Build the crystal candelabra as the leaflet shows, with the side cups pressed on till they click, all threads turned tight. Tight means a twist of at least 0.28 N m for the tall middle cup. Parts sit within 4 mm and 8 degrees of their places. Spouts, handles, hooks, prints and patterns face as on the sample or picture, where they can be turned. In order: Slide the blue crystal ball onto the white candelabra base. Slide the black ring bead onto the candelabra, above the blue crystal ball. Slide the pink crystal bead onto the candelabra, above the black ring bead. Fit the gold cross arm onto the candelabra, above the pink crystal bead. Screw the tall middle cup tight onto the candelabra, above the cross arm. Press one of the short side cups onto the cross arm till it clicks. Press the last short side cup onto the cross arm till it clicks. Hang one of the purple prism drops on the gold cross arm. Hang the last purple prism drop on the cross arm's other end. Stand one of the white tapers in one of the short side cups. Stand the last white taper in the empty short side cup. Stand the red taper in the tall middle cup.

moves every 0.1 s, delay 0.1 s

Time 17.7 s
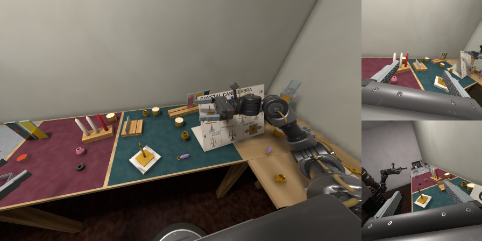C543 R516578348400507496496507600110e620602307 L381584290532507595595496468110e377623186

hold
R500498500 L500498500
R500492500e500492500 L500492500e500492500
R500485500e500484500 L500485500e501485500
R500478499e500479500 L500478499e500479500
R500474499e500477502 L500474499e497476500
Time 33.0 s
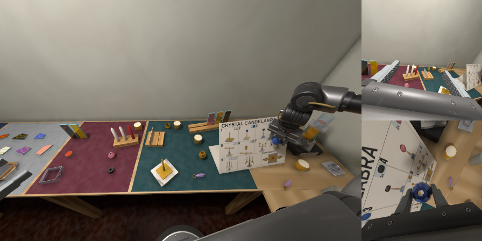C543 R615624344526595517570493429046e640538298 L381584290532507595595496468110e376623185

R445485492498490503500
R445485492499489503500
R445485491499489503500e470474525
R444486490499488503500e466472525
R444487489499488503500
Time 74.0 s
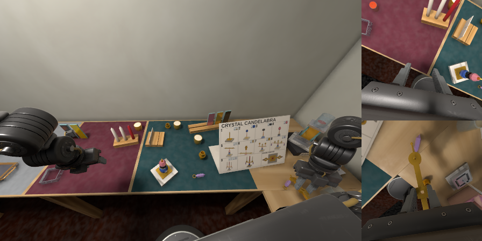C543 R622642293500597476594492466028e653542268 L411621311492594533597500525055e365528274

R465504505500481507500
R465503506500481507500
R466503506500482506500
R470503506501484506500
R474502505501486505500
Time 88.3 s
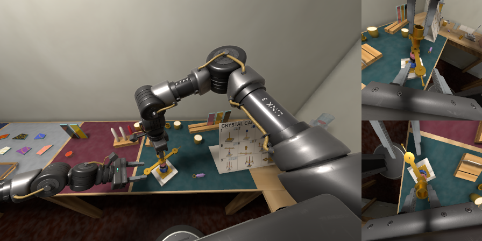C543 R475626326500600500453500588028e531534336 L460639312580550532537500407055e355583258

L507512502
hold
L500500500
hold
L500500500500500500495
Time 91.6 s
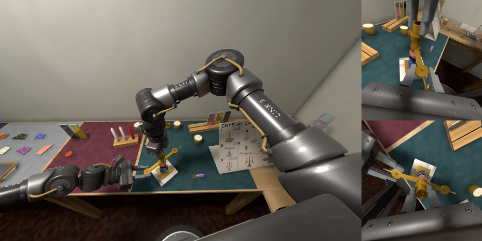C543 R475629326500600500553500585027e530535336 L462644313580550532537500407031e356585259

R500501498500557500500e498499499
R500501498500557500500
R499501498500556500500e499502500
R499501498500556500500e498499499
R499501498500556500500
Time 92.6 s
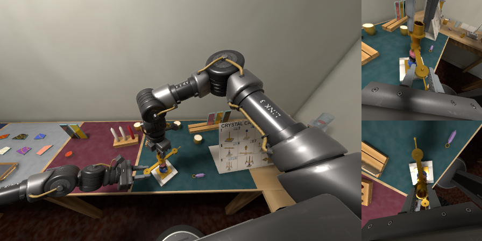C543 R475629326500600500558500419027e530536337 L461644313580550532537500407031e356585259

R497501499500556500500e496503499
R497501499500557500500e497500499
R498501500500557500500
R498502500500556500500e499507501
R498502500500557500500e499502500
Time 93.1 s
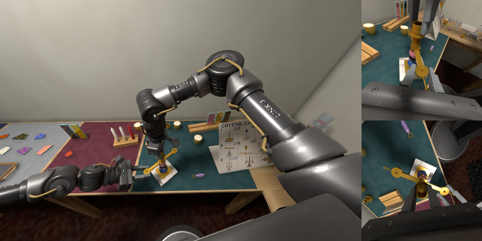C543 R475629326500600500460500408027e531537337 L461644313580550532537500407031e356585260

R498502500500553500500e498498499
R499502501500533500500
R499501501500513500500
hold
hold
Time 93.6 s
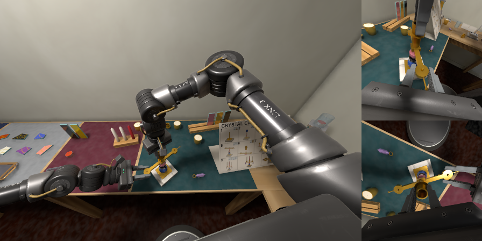C543 R475629326500600500421500439027e530537337 L461644313580550533537500407031e356585260

R499502501500500500513
hold
hold
hold
R500500500500496500500
R501499500500478500500
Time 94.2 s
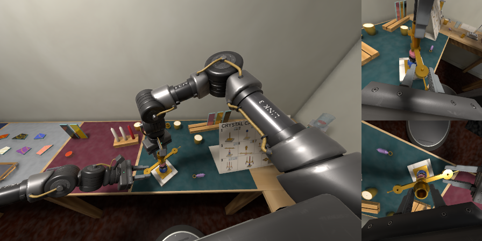C543 R475630326500600500424500434040e530537337 L462644313580550532537500407031e356585259

R501499500500459500500
R500500500500450500500e497488496
R500500500500448500500
R500500500500447500500
R500500500500447500500e497489496
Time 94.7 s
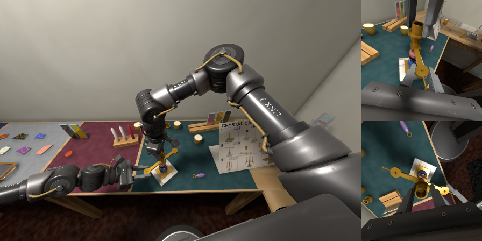C543 R475629326500600500498500400040e529532335 L462643313580550532537500407031e356585259

R501500500500447500500
R501500500500447500500
R500500500499448500500e496489495
R500499500499448500500
R500499501500447500500
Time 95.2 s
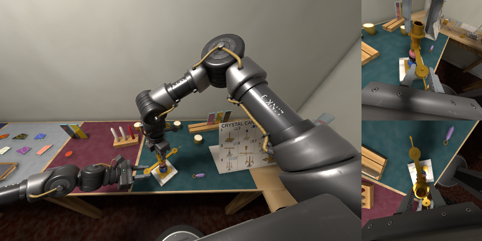C543 R475629326500600500581500442040e527526332 L462644313580550532537500407031e356585259

R501500500500447500500e494488493
R501500500500447501500
R501500500500447501500
R501500500500448500500e493489492
R500500500500447500500e495493495
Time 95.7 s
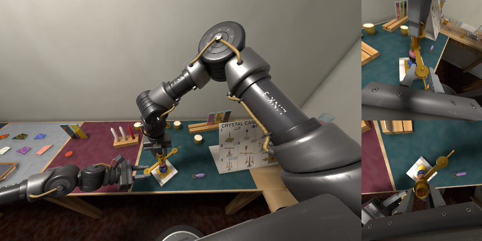C543 R475630326500600500590500544040e524520329 L461644313580550532537500407031e356585259

R500499500500447500500e499498499
R501500500500448500500
R501500500500447500500e500501500
R500500500500447500500
R500500500500447501500e502502502
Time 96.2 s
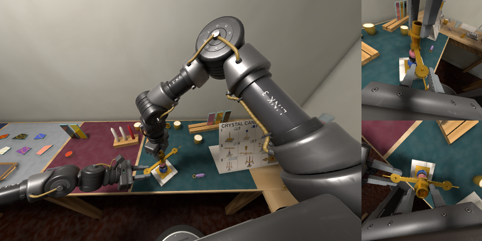C543 R475629326500600500513500599040e523519328 L461644313580550532537500407031e356585259

R501500500500447500500
R501500500500448500500e501501501
R500500500500448500500
R500500500499447500500e502502502
R501500501500447500500e502502502
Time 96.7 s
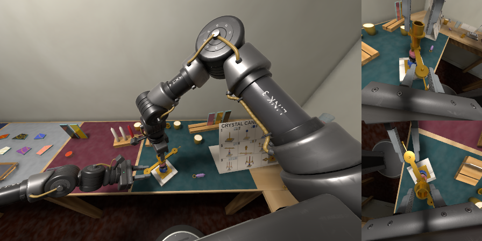C543 R475630326500600500433500574040e523520328 L462644313580550532537500407031e356585260

R501500501500447500500
R501500500500447500500e500500500
R500499499500447500500
R500500500500450500500
R500500501500468500500
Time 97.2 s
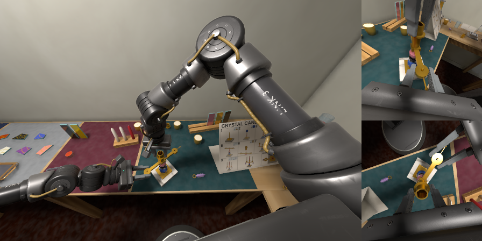C543 R475630326500600500401500487040e523519327 L462644313580550532537500407031e356585259

hold
hold
hold
R501500500500500500460
hold
hold
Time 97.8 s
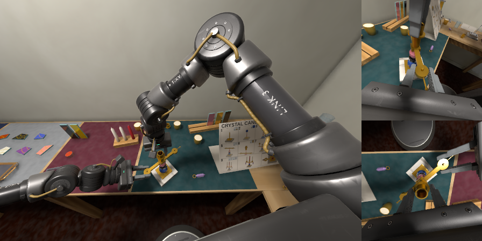C543 R475630326500600500403500477035e522518327 L462644313580550532537500407031e356585259

hold
hold
hold
R500500500500512500500
R500500500500533500500
R500500500500547500500
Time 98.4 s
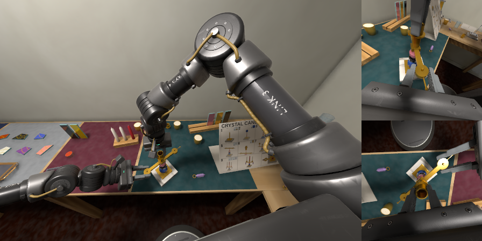C543 R475630326500600500400500499028e523519328 L462644313580550532537500407031e356585259

R500500500500552500500
R500500500500553500500
R500500499500553500500
R500500499500552500500
R500500499500553500500
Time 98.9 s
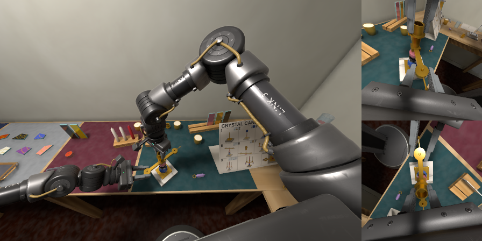C543 R475630326500600500435500576028e527526332 L462644313580550532537500407031e356585259

R500500499500553500500e503509504
R500500499500553500500
R500500499500553500500
R500500499500553500500
R500500499500553500500
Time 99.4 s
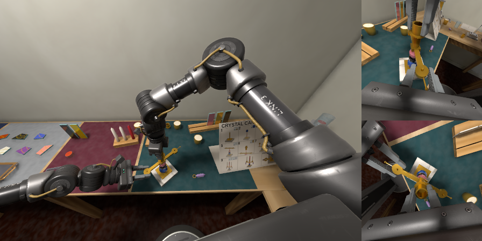C543 R475630326500600500526500597028e529531335 L462644313580550532537500407031e356585259

R500500499500553500500e502509503
R500500499500553500500
R500500498500553500500
R500500498500553500500e502509503
R500500499500553500500e500499500
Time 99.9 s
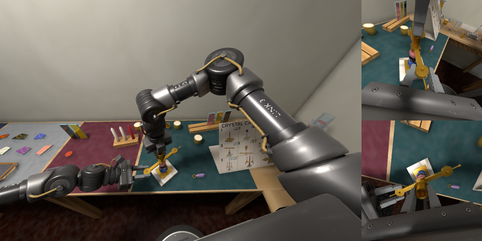C543 R475630326500600500595500533028e530536336 L462644313580550532537500407031e356585259

R500500499500553500500
R499500499500553500500e501503501
R499500499500553500500e499497499
R499500499500553500500
R499500499500553500500e500499500
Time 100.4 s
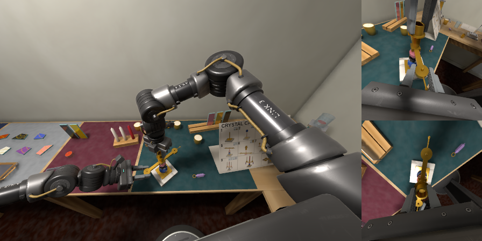C543 R475630326500600500580500440028e530536337 L461644313580550532537500407031e356585259

R499500499500553500500e499496499
R499500499500553500500
R499500499500553500500e499502500
R499500500500553500500e498498499
R499500500500553500500
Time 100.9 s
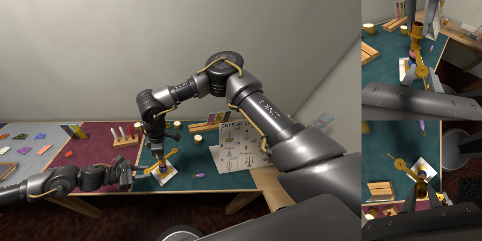C543 R475630326500600500485500401028e530536337 L461644313580550532537500407031e356585259

R499500500500554500500e502506502
R499500500500553500500
R499500500500541500500e499503500
R499500500500521500500
hold
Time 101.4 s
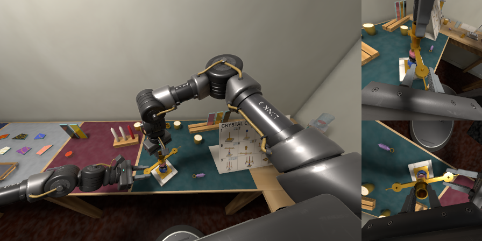C543 R475630326500600500421500439028e531538337 L461644313580550532537500407031e356585259

hold
R500500500500499500512
hold
hold
R500500500
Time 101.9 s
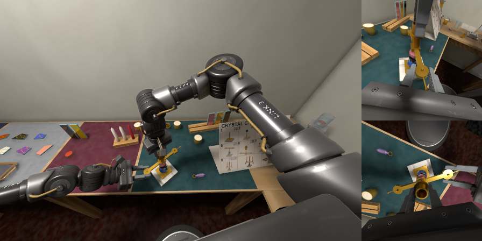C543 R475630326500600500420500439040e531539337 L462644313580550532537500407031e356585259

R500500500500496500500
R500500500500478500500
R500500500500459500500e497490497
R501500500500450500500
R501500500500447500500
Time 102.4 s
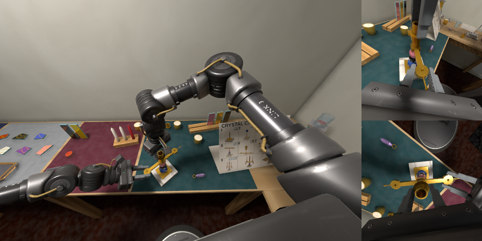C543 R475630326500600500459500409040e530536336 L462644313580550532537500407031e356585260

R500500500500447500500e497488496
R500500501500447500500
R501500500500447500500
R500499500500447500500e496488495
R500500500500447500500
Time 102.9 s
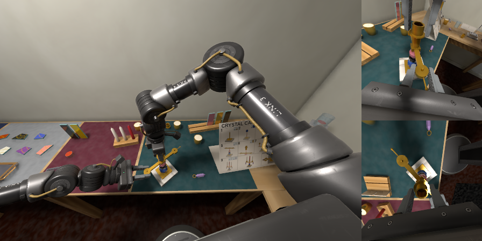C543 R475630326500600500553500415040e528530334 L462644313580550532537500407031e356585259

R500500500500447500500
R500500500500447500500e495488494
R500499500500448500500
R501500500500448500500
R501500500500448500500
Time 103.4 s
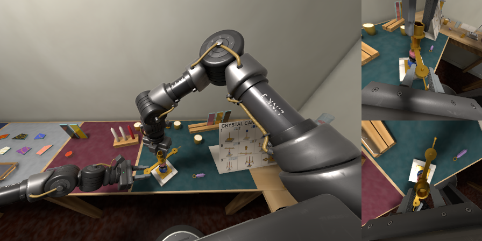C543 R475630326500600500600500496040e525524331 L462644313580550532537500407031e356585260

R501500500500447500500e495488493
R500500500500447500500
R500499500500448500500e497494496
R501499500499448500500
R501500500499447500500e500498499
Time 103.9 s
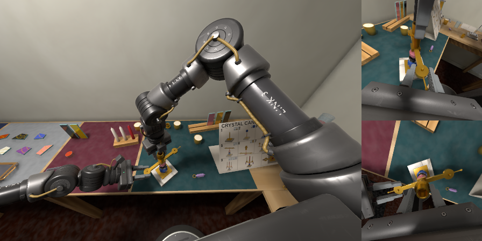C543 R475630326500600500559500581040e523520328 L462644313580550532537500407031e356585260

R500500500500447500500e502502502
R500500500500447500500
R501500500500448500500e502502502
R501500500500448500500
R501500500499447500500e502502502
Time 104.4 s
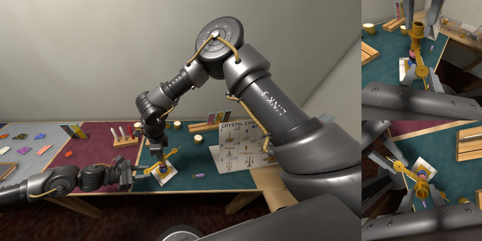C543 R475630326500600500476500597040e523520329 L462644313580550532537500407031e356585260

R500500501500447500500
R500500500500447501500e501500500
R500500500500447500500e501500500
R501500500500447500500
R501500500500448500500
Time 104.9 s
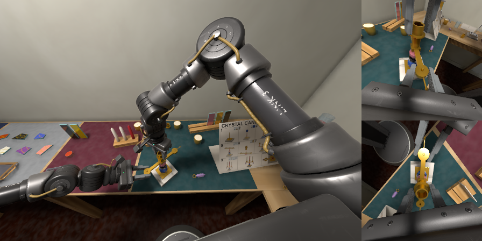C543 R475630326500600500406500534040e523519328 L462643313580550532537500407031e356585259

R500500500500451500500
R500500500500468500500
hold
hold
hold
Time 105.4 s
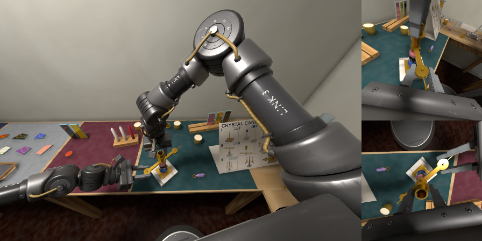C543 R475630326500600500403500478040e522517326 L462643313580550532537500407031e356585259

hold
R500500500500500500460
hold
hold
hold
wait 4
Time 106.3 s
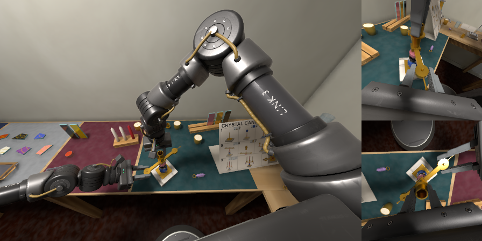C543 R475630326500600500403500478028e522517326 L461643313580550532537500407031e356585259

R500500500500504500500
R500500500500522500500
R500500500500541500500
R500500500500551500500
R500500500500552500500e505508506
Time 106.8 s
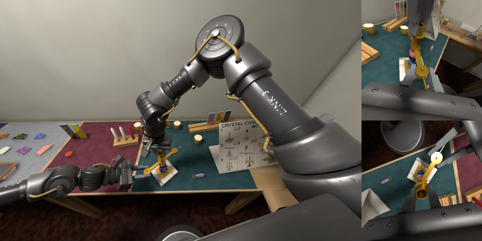C543 R475630326500600500404500528028e524520329 L462643313580550532537500407031e356585259

R500500500500553500500
R500500500500553500500
R500500500500553500500
R500500499500553500500
R500500499500553500500
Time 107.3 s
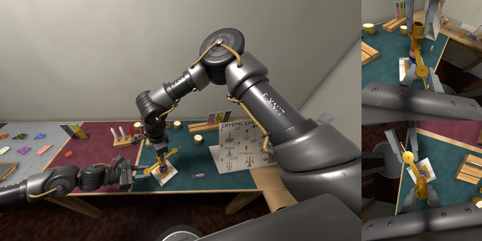C543 R475630326500600500478500598028e526526332 L462643313580550532537500407031e356585259

R500500499500553500500e504509505
R500500499500553500500
R500500499500554500500
R500500499500553500500
R500500499500552500500
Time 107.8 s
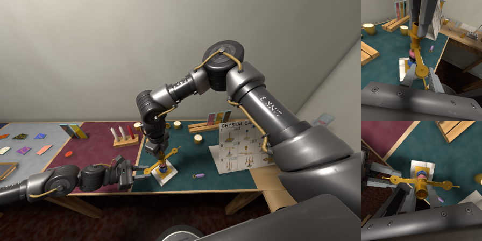C543 R475630326500600500569500572028e529532335 L461644313580550532537500407031e356585259

R500500499500552500500e502509503
R500500499500553500500
R500500498500553500500
R500500498500553500500e500506501
R499500498500553500500e496499498
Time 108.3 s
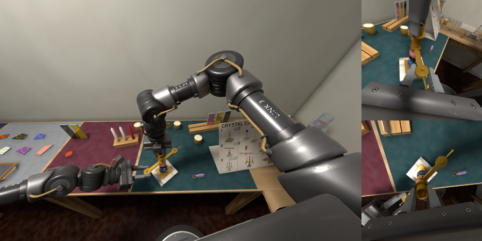C543 R475630326500600500600500493028e530537337 L461644313580550532537500407031e356585259

R499500499500553500500
R499500499500552500500e499502500
R499500499500553500500e496498498
R499500499500553500500
R499500499500553500500e498498499
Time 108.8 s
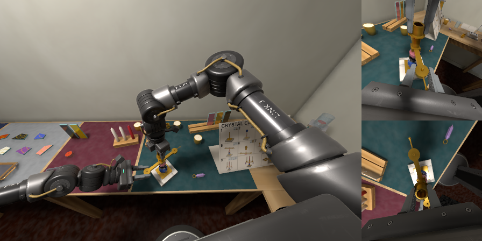C543 R475630326500600500541500409028e531537337 L461644313580550532537500407031e356585259

R499500499500552500500e497495498
R499500499500553500500
R499500499500553500500e499497499
R499500499500552500500
R499500499500552500500e501503501
